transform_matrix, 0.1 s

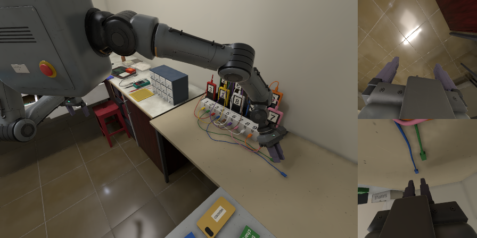R 70 -817 66, -52 -45 -72, 64 -77 1, 18. L 247 305 85, 0 0 -100, 0 -100 0, 94. Base. Camera -455 -503 672, 76 18 -62, 19 -98 -5
right matrix: 0.559 0.643 -0.524 0.070 0.458 -0.766 -0.451 -0.817 -0.691 0.012 -0.722 0.066; gripper: 0.018
left matrix: 1.000 0.000 0.000 0.247 0.000 -1.000 0.000 0.305 0.000 0.000 -1.000 0.085; gripper: 0.094
base: 0.000 0.000 0.000

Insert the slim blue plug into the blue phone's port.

right matrix: 0.532 0.659 -0.531 0.068 0.466 -0.752 -0.466 -0.821 -0.707 0.000 -0.708 0.061
